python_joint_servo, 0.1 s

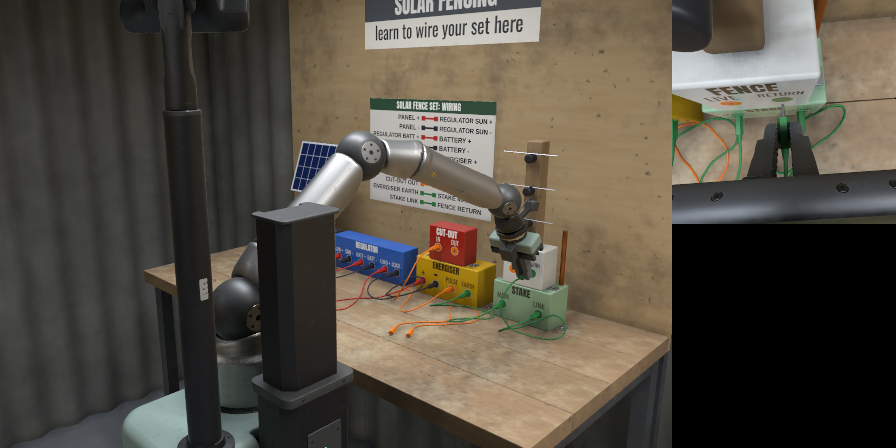R joints 91 44 -23 74 37 40 -38, -111 -713 150, 1 -49 -87, -100 -1 0, 12. Torso joints 485. Base. Camera -844 588 630, 71 -66 -24, -68 -73 -1
arm.servo_j([1.581, 0.772, -0.402, 1.294, 0.646, 0.697, -0.663])
arm.gripper.move(0.012)
torso.move(0.485)
base.move(0.000, 0.000, 0.000)

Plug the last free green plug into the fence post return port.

arm.servo_j([1.584, 0.810, -0.408, 1.225, 0.641, 0.725, -0.636])
arm.gripper.move(0.000)
